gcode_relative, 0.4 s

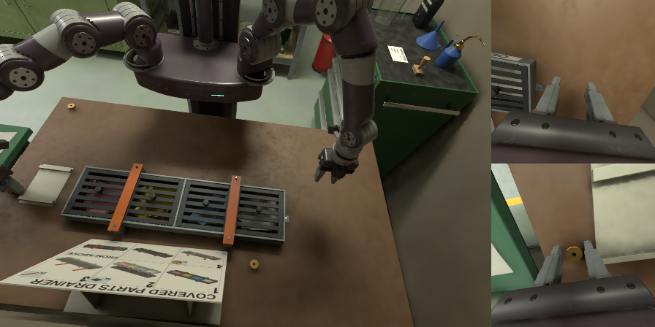R 467 -570 19, 0 -1 -100, 1 100 -1, 38. L 370 443 146, 0 0 -100, 0 100 0, 42. Base. Camera 770 166 812, -53 3 -85, -8 99 8

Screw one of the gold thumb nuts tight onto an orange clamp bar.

T1 G91 G1 X0.0 Y0.6 Z-1.1 A0.0 B0.0 C0.0 S21.0
T2 G91 G1 X-0.1 Y0.3 Z-0.1
